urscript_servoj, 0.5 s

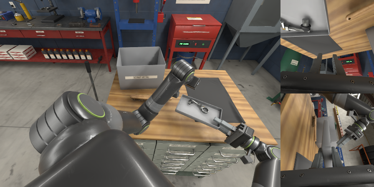R joints 31 -2 64 90 -84 5, 563 46 1119, -5 100 1, 2 -1 100, 20. L joints 32 10 113 4 -104 14, 616 246 1185, 65 6 -76, -10 99 0, 26. Torso joints 907. Camera 112 59 1618, 46 51 -73, 74 -67 0
servoj([0.5496, -0.0413, 1.1204, 1.5688, -1.4737, 0.0918]) # right
rq_move(210) # right
servoj([0.5572, 0.1832, 1.9649, 0.0613, -1.8093, 0.2442]) # left
rq_move(194) # left
set_torso([0.907])

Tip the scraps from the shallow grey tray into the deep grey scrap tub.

servoj([0.6180, -0.0524, 1.0043, 1.5623, -1.2771, 0.0275]) # right
rq_move(254) # right
servoj([0.5630, 0.1467, 1.9574, -0.0023, -1.8211, 0.2461]) # left
